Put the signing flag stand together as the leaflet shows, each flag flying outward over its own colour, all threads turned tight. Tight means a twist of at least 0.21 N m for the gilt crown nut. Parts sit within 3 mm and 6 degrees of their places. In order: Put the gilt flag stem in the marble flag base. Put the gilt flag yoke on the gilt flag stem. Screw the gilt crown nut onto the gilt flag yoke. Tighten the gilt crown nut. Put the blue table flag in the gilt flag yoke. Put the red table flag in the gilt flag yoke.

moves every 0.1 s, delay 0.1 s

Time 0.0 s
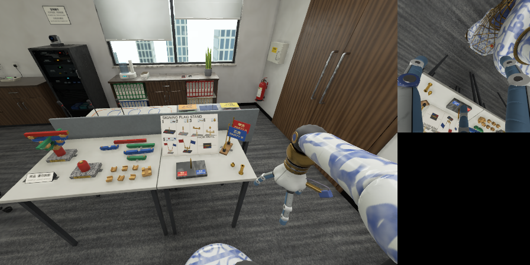C536 R563623323499600500403499475142t500418647i571541647m429541647e542542246

hold
R495503504t500506500i495497500m505497500
R488509509t500512500i490494500m510494500
R479515516i490494500m510494500
R472520522t500509499i491495499m509495499
R467524525t500506500i491495500m509495500
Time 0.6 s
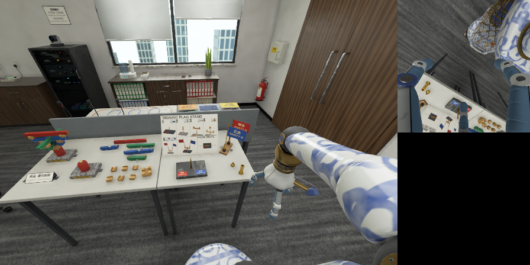C536 R556628328499600500403499475125t500429647i561535647m439535647e540541251

R465526527t500506500i490495500m510495500
R466525526501499500500t500506500i490494500m510494500
R469522524t500507500i490494500m510494500
R474518519t500507500i490494500m510494500
R481513514t500508500i490494500m510494500
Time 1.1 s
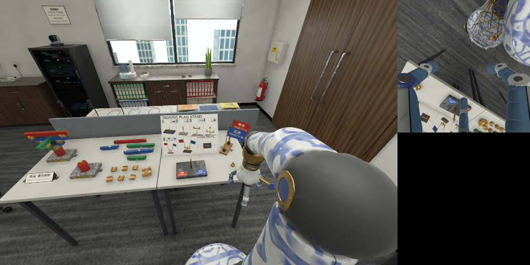C536 R539641341500600499403500475097t500439647i547527647m453527647e528538270

R489508509t500508500i490494500m510494500
R495503504t500509500i490494500m510494500
Rt500509500i495497500m505497500
Rt500509500i495497500m505497500
Rt500512500i496498500m504498500
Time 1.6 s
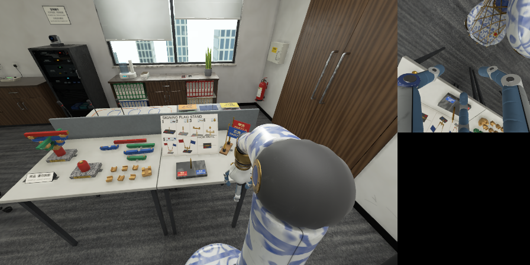C536 R534644345500600500403500475070t500452647i535520647m465520647e522538276

Rt500501500i498499500m502499500
Rt500508499i488493497m512493497 B502497500
Rt500503500i499499500m501499500 B505488500
Rt500506499i494497498m506497498 B510478500
Rt500503500i504503501m496503501 B515468500
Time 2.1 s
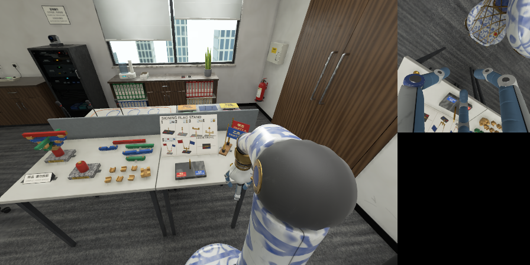C536 R535644345500600500403500475052t500462646i527516646m473516646e522538276

B520459500
Ri504502501m496502501 B523452501
B525447501
B526443500
B527441500
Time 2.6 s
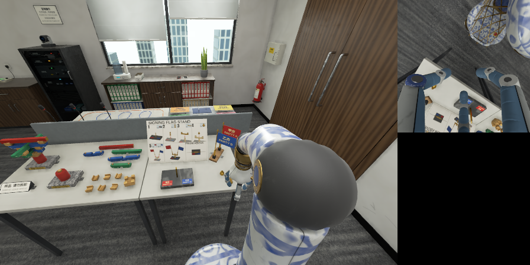C536 R534644345500600500403500475055t500464646i531518646m469518646e520538274

B527442501
B526444501
B524448500
B521455500
B517463500
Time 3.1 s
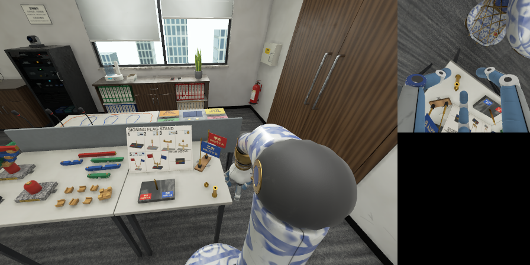C536 R534644345500600500403500475055t500464646i531518646m469518646e520538274

B513472500
B509482500
B504492500
hold
hold
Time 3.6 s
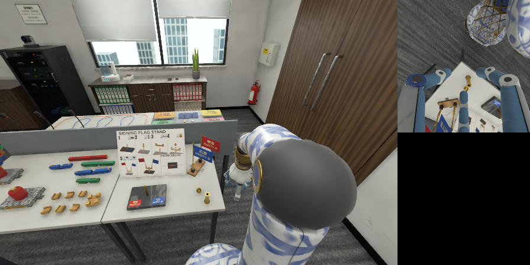C536 R534644345500600500403500475055t500464646i531518646m469518646e522538276

hold
hold
R493505505
R485510512
R477516518500499500500
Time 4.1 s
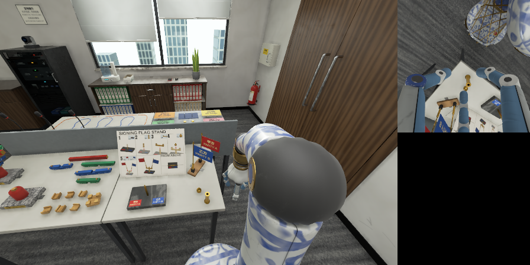C536 R532646346500600500403500475055t500464646i531518646m469518646e521538278

R472520521
R468522524500499500500
R466523526
R467524525
R469525524501499501500
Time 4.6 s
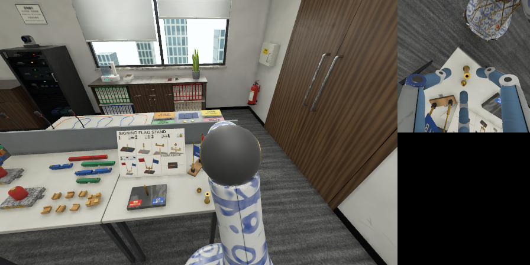C536 R516657359501600499404500473055t500464646i531518646m469518647e506544293

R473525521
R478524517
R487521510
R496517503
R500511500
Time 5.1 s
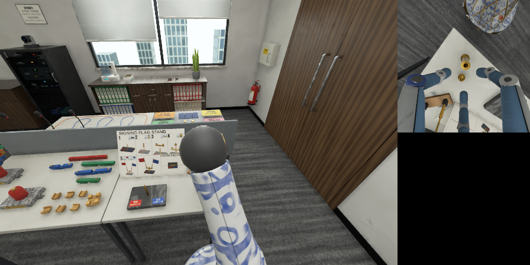C536 R505671367500600500404500473055t500464646i531518646m469518647e497553306

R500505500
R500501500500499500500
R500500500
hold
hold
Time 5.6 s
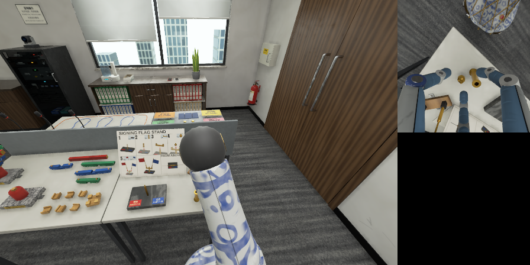C536 R505673367500600500404500472055t500464646i531518646m469518647e496554308

R497505498t500502500i498499500m502499500
R495510496t500504500i496498500m504498500e493504502
R493516496t500504500
R493520496501501500500t500504500i496498500m504498500
R496522497t500504500i496498500m504498500
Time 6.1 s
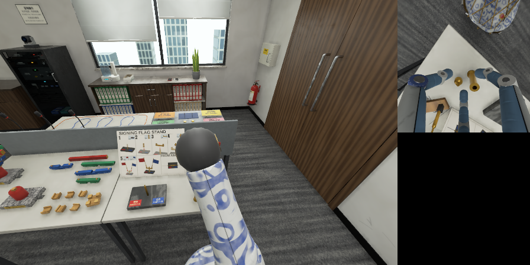C536 R503678366500600500404500472048t500468646i528516646m472516646e494556309

R499521499t500504500i496498500m504498500
R500517500t500504500i496498500m504497500
R500511500t500504500i496497500m504497500
R500506499t500504500i496497500m504497500
Rt500504500i496497500m504498500
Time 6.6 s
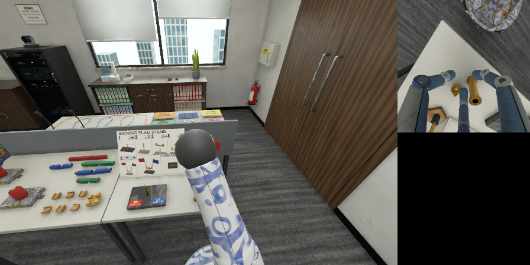C536 R502687365500600500404500473036t500474646i522513646m478513646e492560314

Rt500504500i496498500m504498500
Rt500504500i496498500m504498500
Rt500504500i496498500m504498500
Rt500504500i496498500m504498500
Rt500504500i496498500m504498500
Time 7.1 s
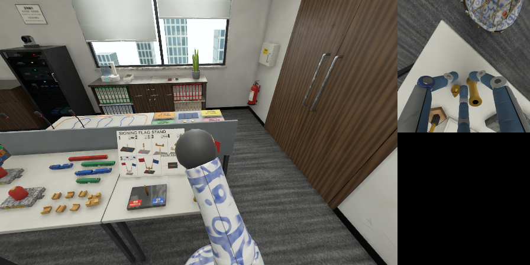C536 R502688365500600501404500473023t500480646i517510647m483510647e493560315

Rt500504500i496498500m504497500
Rt500504500i496497500m504497500
Rt500504500i496497500m504497500
Rt500504500i496497500m505498500
Rt500504501i495498500m505498500
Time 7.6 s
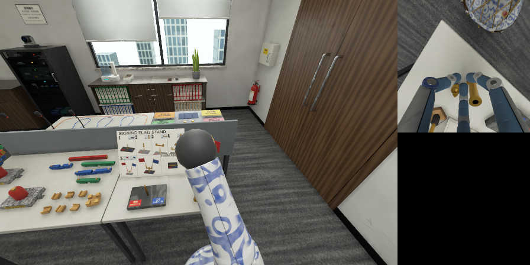C536 R502688365500600501404500473011t500486646i512506647m488506647e493560315

Rt500504501i495498500m505498500
Rt500505500i495498500m505497500
Rt500506500i495497500m505497500
Rt500502499i498499499m502499499
R500499500i498498498m502499498
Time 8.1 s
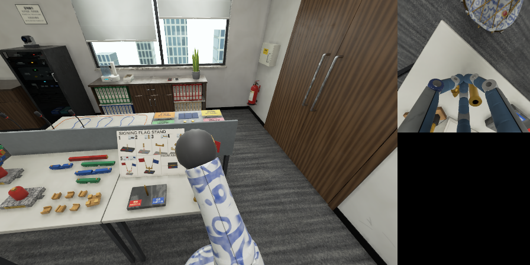C536 R502688365500600501404500473000t500492648i507504648m493504648e493560315

R500495500t500492500i506503499m494503499
R500491500t500481500i517510500m482510500
R501487500t500477500i521512500m477514500
R501484500t500479499i520512500m480512500
R500482500
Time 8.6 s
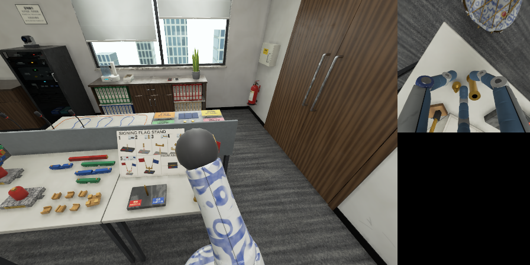C536 R503683365500600501404500473037t500473647i522512647m477513647e493558312

R499483500e498494489
R494485501
R488488502499501500500
R485492504
R484496504500501500500
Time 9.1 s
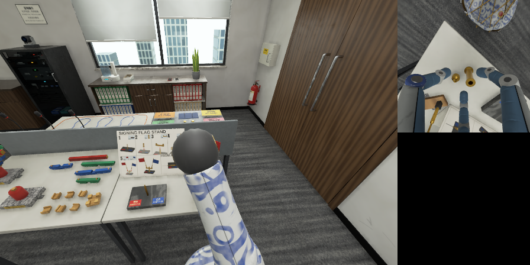C536 R499675366500600500403500474056t500464646i531518647m469518647e492555307

R484499503
R487500503
R490501503
R494501502
R497500501
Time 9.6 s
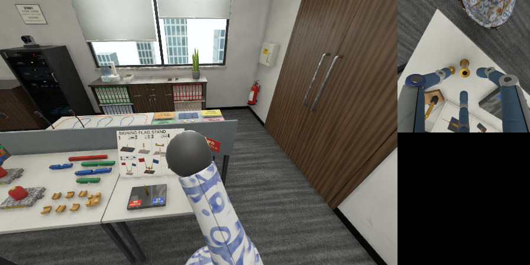C536 R492675368500600500403500474056t500464646i531518647m469518647e489556307

R498500500
hold
hold
hold
R500505500t500503501i496498500m504497500
R500511500t500504501i495497500m505497500
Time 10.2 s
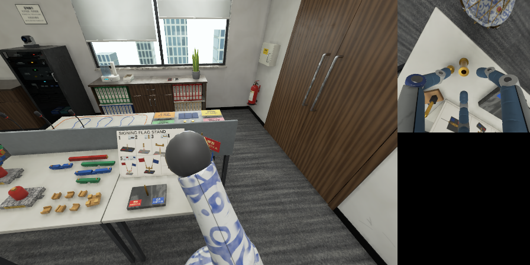C536 R491675368500600500403500474056t500464646i531518647m469518647e489557307

R499517500t500505500
R499521499500501500500t500506500i495497500m505497500
R499522500t500506500i495497500m505497500
R500520500t500506500i495497500m505497500
R500516500t500506500i495497500m505497500
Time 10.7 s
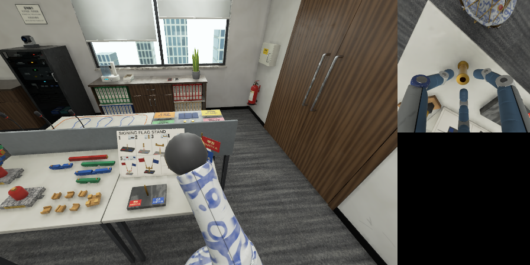C536 R491684368500600500403500475042t500471647i525514647m475514647e487561312

R500511500t500506500i495497500m505497500
R500506500t500506500i495497500m505497500
Rt500506500i495497500m505497500
Rt500506500i495497500m505497500
Rt500506500i495497500m505497500
